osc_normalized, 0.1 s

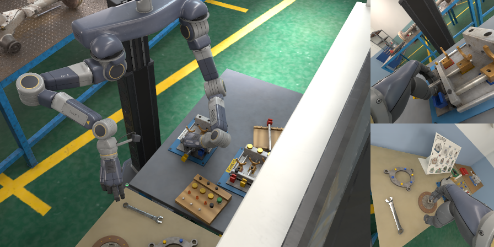R 421 -420 222, 0 0 -100, 88 -47 0, 44, tips 16 17 124, 24 76 125, 6 76 126, -10 41 66, -21 39 60. L 305 7 33, -21 -4 -98, 92 32 -21, 10, tips 15 -34 124, 23 -59 125, 6 -58 125, -10 -42 56, -22 -42 51. Base. Camera 1199 -712 1358, -56 43 -71, 62 78 -2

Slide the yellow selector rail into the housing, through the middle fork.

[0.000, 0.000, 0.000, 0.000, 0.000, 0.000, 0.08, 0.000, 0.000, 0.000, 0.000, 0.000, 0.000, 0.000, 0.000, 0.000, 0.000, 0.000, 0.000, 0.000, 0.000, 0.000, 0.005, -0.016, 0.001, 0.009, -0.027, 0.000, 0.67, 0.001, 0.010, 0.001, 0.001, -0.013, 0.001, 0.000, -0.013, 0.002, 0.000, 0.000, 0.000, 0.000, 0.000, 0.000, 0.000, 0.000, 0.000]
